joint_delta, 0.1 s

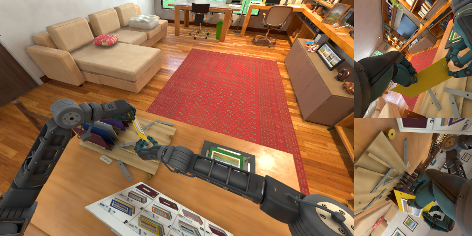R joints 78 7 -99 89 -113 10 97, 484 280 148, 70 68 -22, -71 65 -27, 21, tips 15 29 124, 24 65 125, 7 65 125, -10 40 66. L joints 5 49 16 122 68 -68 -26, 523 359 231, 43 0 -90, -70 63 -34, 0, tips 15 -40 124, 23 -52 125, 7 -52 125, -10 -43 56. Torso joints 305. Base. Camera 233 28 668, 62 24 -75, 36 -93 0

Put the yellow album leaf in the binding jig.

R516487482482529483490492t500503500i500495500m500496500r500500499 L500500500500500500500500t502485494i498509496m499506496r500500500
